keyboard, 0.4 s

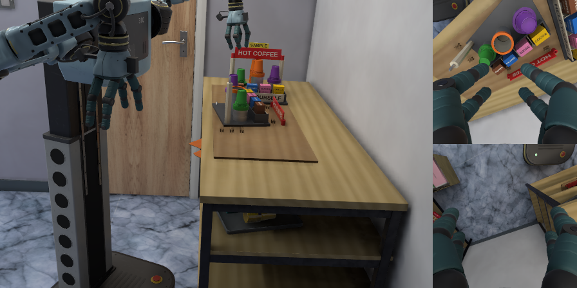R -196 313 895, 0 100 0, 36 0 93, 112, tips 19 -66 131, 19 66 131, -19 66 131, -19 -66 131. L 107 316 1798, 15 99 -9, 54 0 84, 39, tips 19 27 131, 19 -28 131, -19 -27 131, -19 28 131. Base. Camera 619, 2 39 92, 100 -6 0

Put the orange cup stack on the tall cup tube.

R> a1 r1 w2 L> a1 f1 w1 x1 B -34 56 -2.4
